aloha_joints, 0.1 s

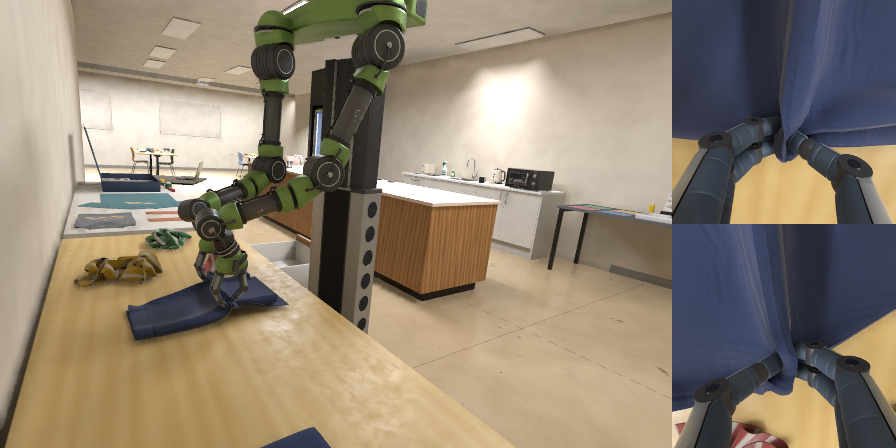R joints -4 -5 81 13 -107 22, 357 -184 848, 9 -3 -100, 95 -31 9, 1, tips 0 -8 141, 12 9 144, -12 11 145. L joints -29 16 55 7 -104 11, 425 15 849, 9 -3 -100, -95 31 -9, 0, tips 0 7 141, 12 -9 144, -12 -9 144. Torso joints 837. Base. Camera 1012 856 1309, -77 -61 -21, -63 77 7
[-0.515, 0.277, 0.953, 0.114, -1.822, 0.190, 0.00, 0.000, 0.007, 0.141, 0.012, -0.009, 0.144, -0.012, -0.009, 0.144, -0.067, -0.094, 1.405, 0.225, -1.872, 0.389, 0.01, 0.000, -0.008, 0.141, 0.012, 0.009, 0.144, -0.012, 0.011, 0.145, 0.837, 0.000, 0.000, 0.000]

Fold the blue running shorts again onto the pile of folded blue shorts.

[-0.519, 0.208, 1.116, 0.108, -1.865, 0.203, 0.00, 0.000, -0.010, 0.131, 0.012, 0.006, 0.137, -0.012, 0.007, 0.137, -0.080, -0.145, 1.520, 0.216, -1.884, 0.410, 0.00, 0.000, 0.010, 0.132, 0.012, -0.006, 0.137, -0.012, -0.007, 0.137, 0.837, 0.000, 0.000, 0.000]
